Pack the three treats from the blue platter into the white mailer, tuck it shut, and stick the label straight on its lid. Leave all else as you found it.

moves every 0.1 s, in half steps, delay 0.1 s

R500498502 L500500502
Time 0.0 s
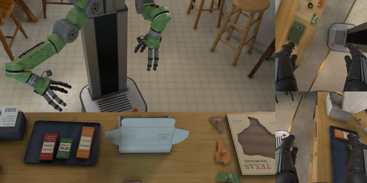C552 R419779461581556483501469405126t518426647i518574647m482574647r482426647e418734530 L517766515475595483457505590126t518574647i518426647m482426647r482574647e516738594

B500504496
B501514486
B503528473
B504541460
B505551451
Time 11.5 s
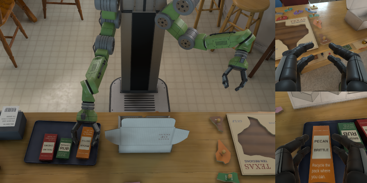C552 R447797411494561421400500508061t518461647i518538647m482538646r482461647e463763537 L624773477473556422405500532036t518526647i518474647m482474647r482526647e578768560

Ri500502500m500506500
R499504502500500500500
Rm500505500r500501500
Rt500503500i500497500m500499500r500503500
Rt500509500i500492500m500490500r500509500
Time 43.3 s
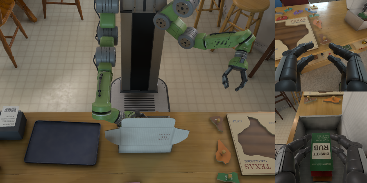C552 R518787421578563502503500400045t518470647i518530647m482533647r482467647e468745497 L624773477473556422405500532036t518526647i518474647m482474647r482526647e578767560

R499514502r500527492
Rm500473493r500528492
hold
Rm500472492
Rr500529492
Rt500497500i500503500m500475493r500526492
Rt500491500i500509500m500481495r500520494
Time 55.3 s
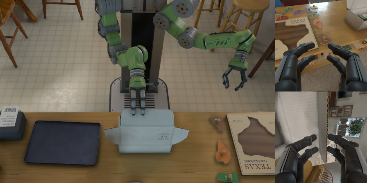C552 R506743415502537407501407463029t518480646i518525647m482523646r482482646e482769527 L624773477473556422405500532031t518523647i518477647m482477647r482523647e578766560

Rt500497500i500498500
L498498500
R498494511r500499500 L492496494500502500500
R496492519 L484496483500506500500
R491488529503500497500 L474494469500512500500
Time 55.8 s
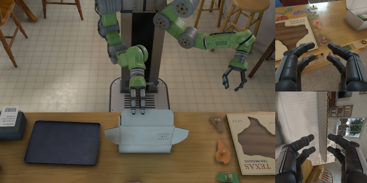C552 R506742416502537407501407463032t518476646i518524647m482524647r482477646e482769527 L623773476473556422406500533031t518523647i518477647m482477647r482523647e578766560

R483486533508498492500 L465494457502516500500
R467492518515496486500 L456492447501520498500
R452500499522496480500 L449490440501522498500
R443506487525494475500 L445490435500522498500
R440508483526494473500 L445490433500522500500
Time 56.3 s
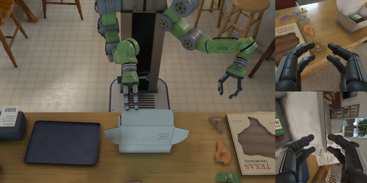C552 R498741420510548413492413451032t518476646i518524647m482524647r482476646e479767527 L613771462460558428413500549031t518524647i518477647m482477647r482523647e582765554

R438510482528494473500 L447490433502524500500
R438508482528494473500 L447488434501524498500
R440508481528494473500 L447490434501524498500
R442510483528494473500 L445490433500524498500
R446514482526492473500 L445488433500522498500
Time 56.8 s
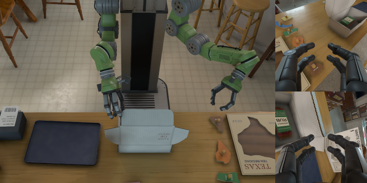C552 R483745414528564428475432431032t518476646i518524647m482524647r482476646e468756519 L598769444446559440426500567031t518524647i518477647m482477647r482523647e587760541

R453520483526492471500 L447488434501522498500
R459526483528494471500 L447490434501522498500
R465532482528494473500 L449490434500522498500
R471536480526494473500 L449490434500522498500
R471536482526494473500 L447490433500522498500
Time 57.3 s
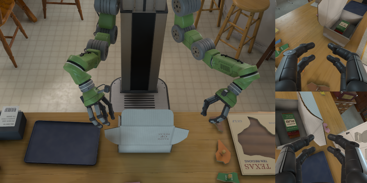C552 R473752410549570448467460415032t518476646i518524647m482524647r482476646e457746510 L584767426436561453441500581031t518524647i518477647m482477647r482523647e590753523

R471534482526494473500 L447490434501522498500
R471534482526494473500 L450490436501522498500
R472534484525494475500 L455490443500520498500
R474532486523496478500 L462492452500516498500
R481522490518498481500 L471494466500512500500
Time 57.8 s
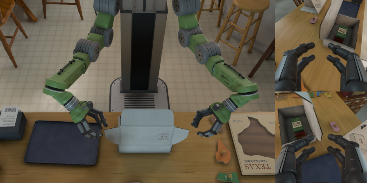C552 R466762405568566468466490406032t518476646i518524647m482524647r482476646e448736499 L571765410429563469459499591031t518524647i518477647m482477647r482523647e590740503

R489512496510498489500 L482494478500508500500
R496506501503498495500 L494496491
hold
R501498504500502500500
Re499520496 Le500518498
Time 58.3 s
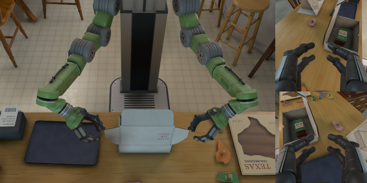C552 R464764403574563474467500406032t518476646i518524647m482524647r482476646e443731493 L567764405427563473464499593031t518524647i518477647m482477647r482523647e589734496

hold
hold
hold
hold
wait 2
R501498506 L501496504
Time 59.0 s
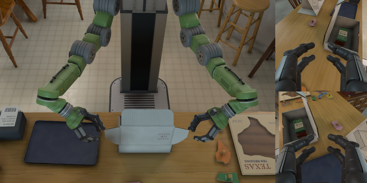C552 R464764403573563474466500406032t518476646i518524647m482524647r482476646e443734493 L567764405427563472464499593031t518524647i518477647m482477647r482523647e589735496

hold
hold
hold
R509496502t500504500i500495500m500495500r500504500 L491498504t500495500i500505500m500505500r500495500
R519496502500500502500 L480498503500500498500
R538498503501500504500t500504500i500495500m500495500r500504500 L461498501t500495500i500505500m500505500r500495500
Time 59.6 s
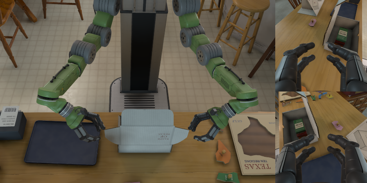C552 R465764404573563474466500406031t518477646i518523647m482523647r482477646e444734493 L567764405427563472464499593030t518523647i518477647m482477647r482523647e589735496

R550498502t500504500i500495500m500495500r500504500 L449498500501500498500t500495500i500505500m500505500r500495500
R550498502500502502500t500504500i500495500m500495500r500504500e516502498 L449498500501500498500t500495500i500505500m500505500r500495500e472512494
R540498503500502502500t500504500i500495500m500495500r500504500 L457498500t500495500i500505500m500505500r500495500
R528498504t500504500i500495500m500495500r500504500 L469500501500500498500t500495500i500506500m500506500r500494500
R519498504500502502500t500504500i500495500m500495500r500504500 L482498502500498498500t500495500i500506500m500501500r500495500
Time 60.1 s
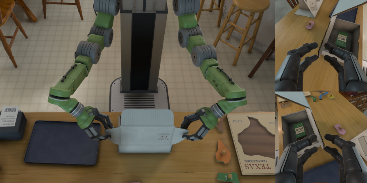C552 R476764403571565473465500406016t518483646i518516647m482516647r482483646e450735494 L555764405429564473464499593013t518514647i518485647m482484647r482515647e583738496

R510498508500510500500t500504501i500495500m500499500r500504501e509526510 L490498509500490500500t500499500i500506500r500494500e496500499
R507500513500518500500t500504501i500495500r500504501 L491500513500480500500t500501500i500506500m500499499r500494500
R507500519500526500500t500499500i500495500r500505500 L492500518500472500500i500506500r500494500
R507500521500532500500i500494500r500506500 L493500522500466500500t500497499i500503498m500506498r500497498
R509500520500536500500r500506499 L493498522500464500500t500492497i500507496m500512496r500493496
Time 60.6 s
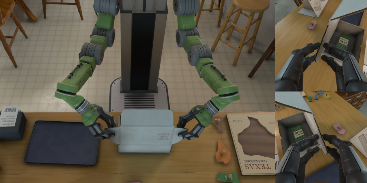C552 R478764405567566465454500411005t518488647i518509647m482516648r482489647e453743500 L552764406433565464452499588004t518513647i518493647m482483647r482507647e579743502

R509500519500536500500t500501499i500499499m500496498r500501499 L492498518500464500500t500489496i500510494m500517494r500490494
R511500518500536498500t500507498i500494496m500490496r500506496 L490498517500462500500t500489495i500512494m500517493r500490495
R512500518500538498500t500511496i500488493m500484493r500511494 L488500517500462500500t500488495i500513494m500516494r500492496
R514500517500538500500t500512495i500485492m500480492r500514493 L486500518500462500500i500514493m500517493r500492496
R516500515500536500500m500483493r500510495 L485500514500462502500
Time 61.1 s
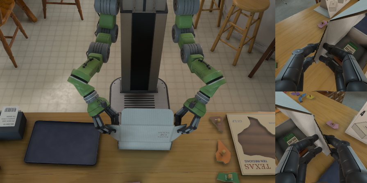C552 R480764409552565445428500431001t518488646i518504645m482515646r482497644e459753514 L551764410449565444426500567000t518510646i518495646m482486646r482501643e573753516

R517500512500536500500r500509496 L482500512499464502500r500491496
R519500510500536500500t500510496i500485493 L480500511498464500500
R521498509500536500500 L480500511500462500500
R523500509500536498500 L478500509500462500500
R523500509500538498500 L477500508500462500500
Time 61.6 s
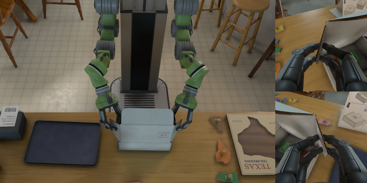C552 R483764412531565431409499459000t518490645i518505646m482513646r482498643e466759524 L548764413471565430407500538000t518509646i518494646m482488646r482502644e566759525

R524500507500538500500t500508497i500486493r500510495 L475500506500462500500i500514493m500514494r500490494
R526500504500538500500 L474500504498462500500
R528500504500538500500t500507497m500486495r500511494 L476500502498462500500t500493497r500489494
R526500504498536499500t500506497i500484492 L476502502497464503500r500488494
R524502505495532495500r500512494 L476502504495468505500
